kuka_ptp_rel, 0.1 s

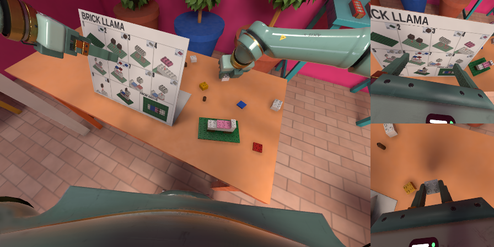R joints 111 30 -106 91 -128 70 38, 662 -127 75, 44 10 -89, 20 -98 -1, 31. L joints 59 66 -15 131 -131 98 -10, 520 273 251, 61 -35 -71, -51 -86 0, 110. Torso joints 179. Base. Camera 206 6 451, 47 4 -88, 9 -100 0

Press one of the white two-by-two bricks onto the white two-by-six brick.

R: PTP_REL {A1 0.48, A2 2.22, A3 0.05, A4 4.34, A5 1.47, A6 -1.31, A7 -4.71}
R: GRIP(21.0)
